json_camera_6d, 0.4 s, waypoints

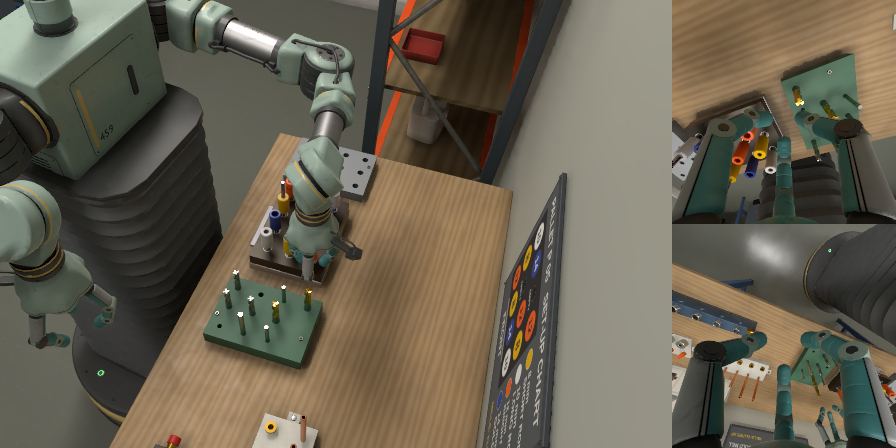R -378 142 836, -5 62 78, 41 -70 58, 45, tips 0 -31 146, 26 15 146, -26 15 146. L -46 75 1072, -5 61 79, -14 78 -61, 30, tips 0 23 146, 20 -12 146, -20 -11 146. Base. Camera 1041, 5 -62 -78
{"right": {"position": [-0.378, 0.142, 0.836], "rotation": [-0.910, -0.351, 0.219, 0.410, -0.701, 0.583], "gripper": 0.045, "thumb": [0.000, -0.031, 0.146], "index": [0.026, 0.015, 0.146], "middle": [-0.026, 0.015, 0.146]}, "left": {"position": [-0.046, 0.075, 1.072], "rotation": [0.989, 0.138, -0.045, -0.136, 0.777, -0.614], "gripper": 0.030, "thumb": [0.000, 0.023, 0.146], "index": [0.020, -0.012, 0.146], "middle": [-0.020, -0.011, 0.146]}, "base": [0.000, 0.000, 0.000]}

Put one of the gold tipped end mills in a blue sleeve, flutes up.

{"right": {"position": [-0.378, 0.142, 0.836], "rotation": [-0.910, -0.351, 0.219, 0.410, -0.701, 0.583], "gripper": 0.045, "thumb": [0.000, -0.031, 0.146], "index": [0.026, 0.015, 0.147], "middle": [-0.026, 0.015, 0.147]}, "left": {"position": [-0.052, 0.116, 1.082], "rotation": [0.984, 0.164, -0.074, -0.174, 0.766, -0.619], "gripper": 0.030, "thumb": [0.000, 0.023, 0.147], "index": [0.020, -0.012, 0.146], "middle": [-0.020, -0.011, 0.146]}, "base": [0.000, 0.000, 0.000]}
